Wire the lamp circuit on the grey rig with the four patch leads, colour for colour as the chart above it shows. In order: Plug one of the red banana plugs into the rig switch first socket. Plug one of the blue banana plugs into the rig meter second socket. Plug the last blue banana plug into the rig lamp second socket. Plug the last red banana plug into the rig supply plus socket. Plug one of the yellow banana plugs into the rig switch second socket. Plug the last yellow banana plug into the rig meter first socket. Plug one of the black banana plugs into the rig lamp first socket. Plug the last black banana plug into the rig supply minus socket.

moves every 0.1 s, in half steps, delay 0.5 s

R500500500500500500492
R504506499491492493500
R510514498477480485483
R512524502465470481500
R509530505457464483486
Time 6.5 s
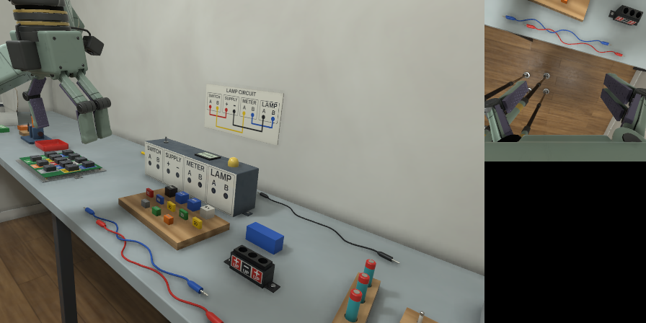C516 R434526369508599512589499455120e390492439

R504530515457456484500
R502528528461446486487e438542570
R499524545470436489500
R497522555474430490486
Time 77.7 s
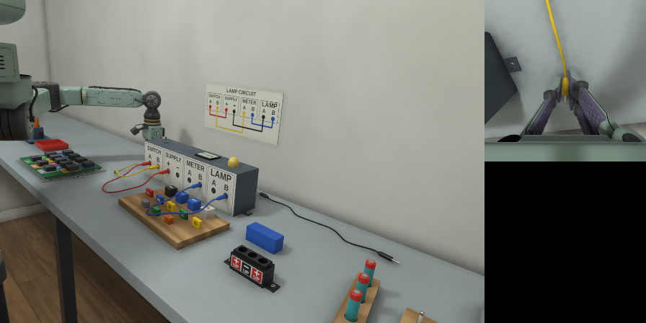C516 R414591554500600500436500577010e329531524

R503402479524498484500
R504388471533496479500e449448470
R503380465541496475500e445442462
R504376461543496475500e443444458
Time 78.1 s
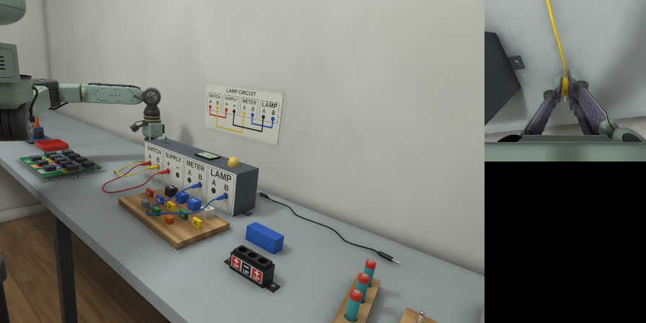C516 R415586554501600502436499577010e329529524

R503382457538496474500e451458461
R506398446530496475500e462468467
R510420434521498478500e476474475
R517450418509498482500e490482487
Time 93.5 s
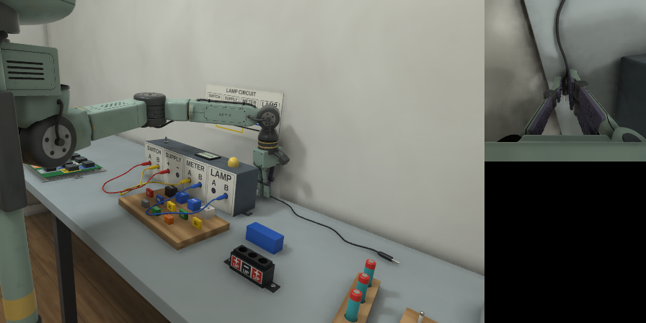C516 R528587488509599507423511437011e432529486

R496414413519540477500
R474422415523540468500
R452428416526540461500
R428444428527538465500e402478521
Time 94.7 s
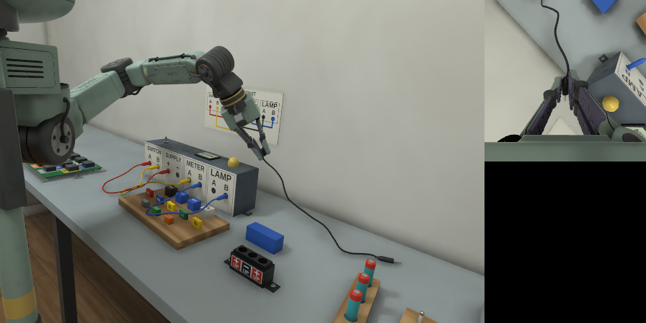C516 R514544447555581522416554512011e409508487

R444594533498532551500e498538511
R463600538493528548500e510542513
R477594536490522538500e512544512
R488580528488516528500e516540510
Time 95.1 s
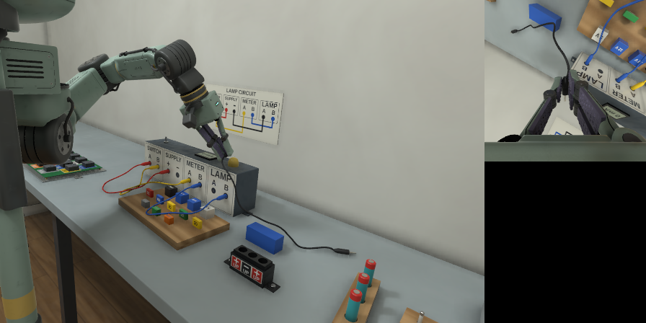C516 R490547441546587520415536539011e394508488

R497560521489510520500
R502536512494504511500
R503522506495502507500
R500510502498500502500
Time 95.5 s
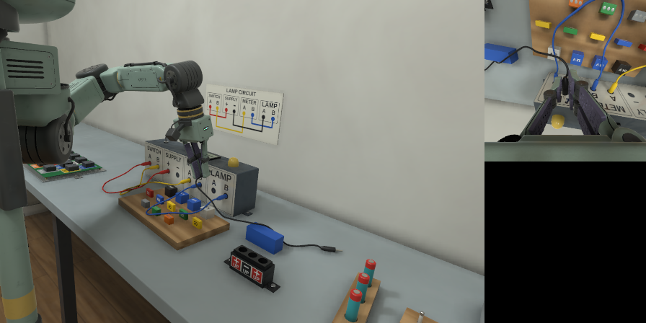C516 R478565447518598511419508558011e392515490

hold
hold
hold
hold
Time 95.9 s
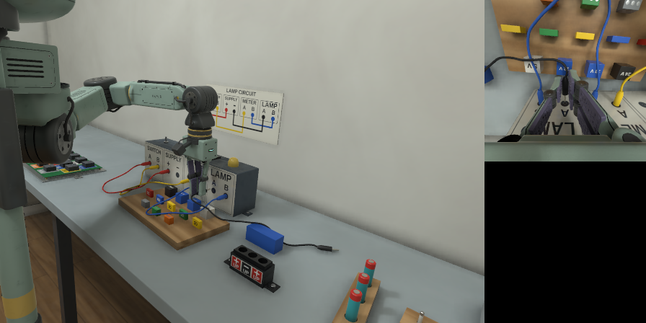C516 R477578451503600503424500564011e395522491

R502498502
R503498504
R505498505
R507500507498500500500
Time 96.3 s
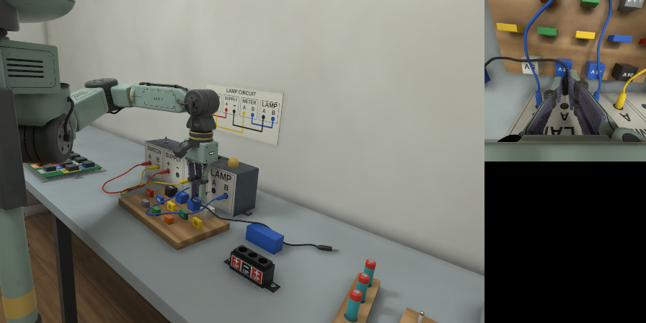C516 R477579452502600502424500564011e395523492

R507500507
R507500509
R507500509
R507500509
R507500509
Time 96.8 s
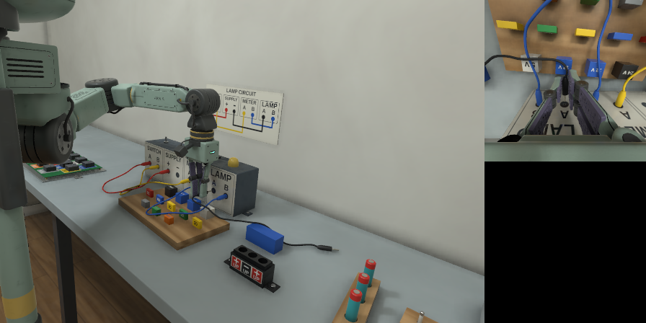C516 R477579452502600502423500564011e395523492

R510498511
R510498511
R510498513
R510500513
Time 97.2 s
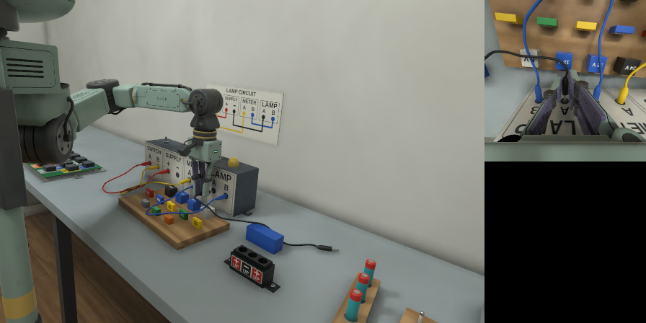C516 R479579454501600501424501564011e396523492

R510500511
R512500512
R512500514
R513500516
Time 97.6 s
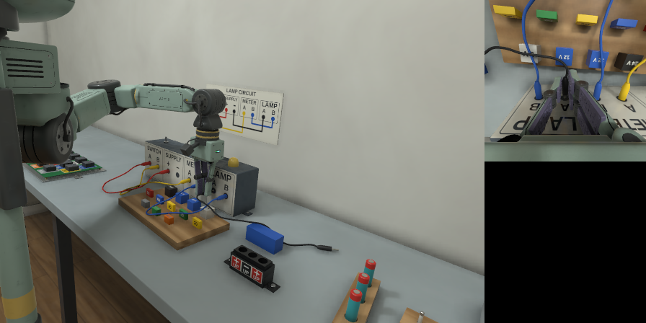C516 R481579456501600501424500564011e397524492

R510500513
hold
hold
R503500504
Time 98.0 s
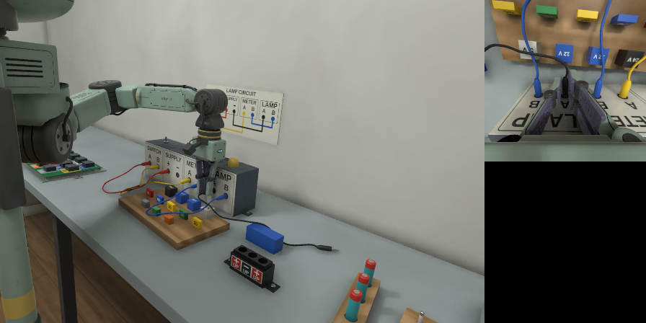C516 R481579457500600500424500564011e398524492

R498500498
hold
hold
R498498498500500500516
hold
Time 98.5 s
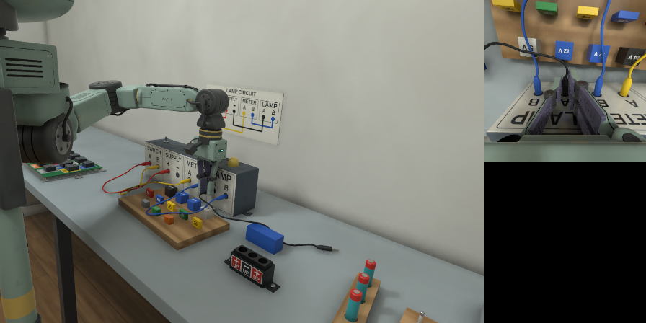C516 R482579457500600500424500564011e398524492

hold
R500500500
hold
hold
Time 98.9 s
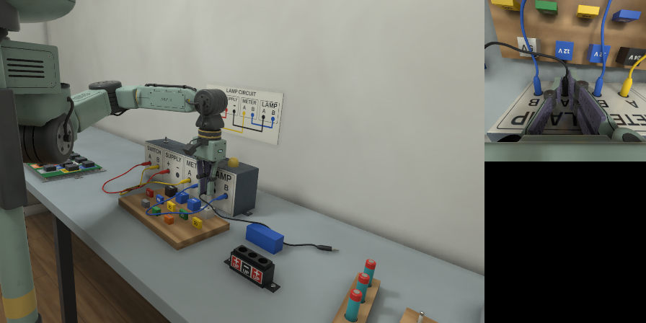C516 R482579457501600501424501564011e398524492

hold
hold
R497494496
R495486493e497482496
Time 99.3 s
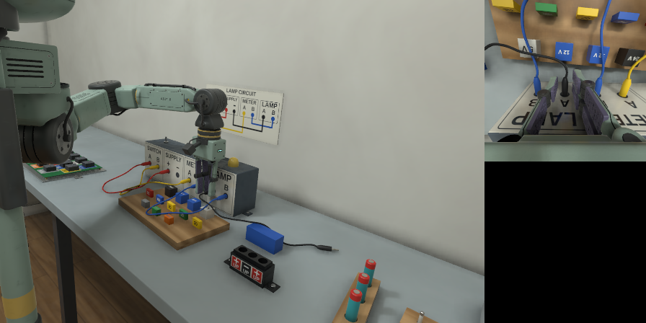C516 R481579457501600501423501564027e397524492

R494474487e497478496
R495464479502504498500
R502452463505510491500
R514446449509516482500
R534446434514524473500
